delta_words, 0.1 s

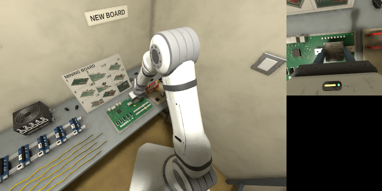R -63 650 500, -20 95 25, 77 0 64, 58. Base. Head 11 51. Camera 694, 0 78 63, 100 0 0

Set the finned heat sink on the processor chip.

R right 0 open 15 B500500500
